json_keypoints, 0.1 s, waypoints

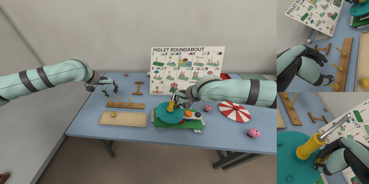R 585 -91 78, -2 3 -100, 86 50 0, 10, tips 13 26 104, 20 49 105, 5 49 105. L 578 245 126, 0 -1 -100, -83 56 0, 32, tips 12 -17 104, 20 -62 105, 6 -62 105. Base. Head 11 26. Camera 228 18 470, 73 17 -67, 18 -98 -5
{"right": {"points": [586.6, -95.1, 197.7, 571.7, -98.7, 77.7, 597.8, -83.5, 77.8], "thumb": [12.9, 26.2, 104.1], "index": [20.2, 48.5, 105.3], "middle": [5.1, 49.5, 104.9]}, "left": {"points": [578.1, 246.2, 246.3, 556.0, 259.9, 126.3, 599.1, 230.8, 126.3], "thumb": [12.3, -17.2, 104.5], "index": [20.4, -61.8, 105.2], "middle": [5.5, -61.7, 105.1]}, "base": [0.0, 0.0, 0.000], "head": [0.189, 0.457]}

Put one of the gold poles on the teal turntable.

{"right": {"points": [586.5, -95.1, 205.6, 570.4, -99.3, 85.6, 598.9, -82.7, 85.7], "thumb": [12.8, 24.7, 104.1], "index": [20.2, 51.0, 105.3], "middle": [5.1, 52.0, 104.9]}, "left": {"points": [591.9, 206.6, 241.3, 574.7, 221.7, 121.1, 609.3, 190.0, 121.4], "thumb": [13.3, -24.0, 103.5], "index": [19.4, -58.9, 104.7], "middle": [5.5, -59.3, 104.6]}, "base": [-0.7, 0.6, 0.000]}
